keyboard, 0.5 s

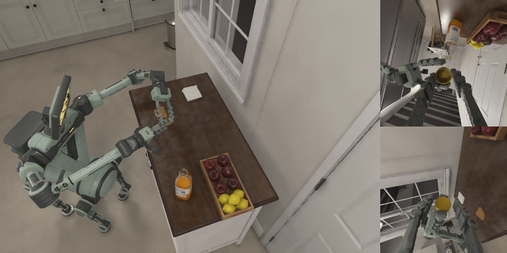R -99 1028 786, 64 27 72, -44 89 5, 53. L -98 1025 814, 22 26 -94, 86 41 31, 39. Camera 2226, 1 80 60, 100 -1 0

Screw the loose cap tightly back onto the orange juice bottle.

R> x27 L> x13
